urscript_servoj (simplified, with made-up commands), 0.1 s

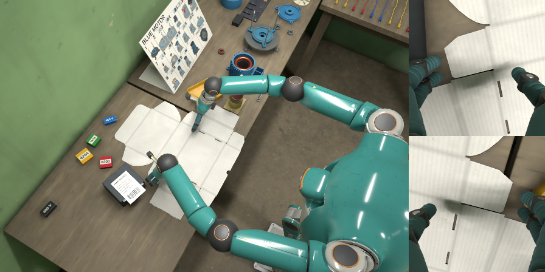R joints 83 31 -65 43 80 -69 101, 674 -156 843, 20 14 -97, 27 -96 -8, 109, tips 0 -63 145, 12 63 146, -12 63 146. L joints 83 32 -66 47 78 -65 105, 679 137 845, 27 -15 -95, -29 -96 7, 92, tips 0 55 146, 12 -54 147, -12 -54 147. Torso joints 471. Base. Camera 356 508 2086, 18 -43 -89, -89 -46 5
right: servoj([1.4560, 0.5484, -1.1261, 0.7421, 1.4013, -1.2100, 1.7640])
right: rq_move(34)
right: set_thumb([0.000, -0.063, 0.145])
right: set_index([0.012, 0.063, 0.146])
right: set_middle([-0.012, 0.063, 0.146])
left: servoj([1.4522, 0.5588, -1.1535, 0.8280, 1.3629, -1.1394, 1.8389])
left: rq_move(68)
left: set_thumb([0.000, 0.055, 0.146])
left: set_index([0.012, -0.054, 0.147])
left: set_middle([-0.012, -0.054, 0.147])
set_torso([0.471])
set_base([0.000, 0.000, 0.0000])

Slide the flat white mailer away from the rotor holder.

right: servoj([1.4504, 0.5446, -1.1237, 0.7249, 1.4019, -1.2030, 1.7475])
right: rq_move(49)
right: set_thumb([0.000, -0.062, 0.146])
right: set_index([0.012, 0.058, 0.146])
right: set_middle([-0.012, 0.058, 0.146])
left: servoj([1.4438, 0.5578, -1.1525, 0.8240, 1.3607, -1.1320, 1.8332])
left: set_thumb([0.000, 0.056, 0.146])
left: set_index([0.012, -0.054, 0.146])
left: set_middle([-0.012, -0.054, 0.146])
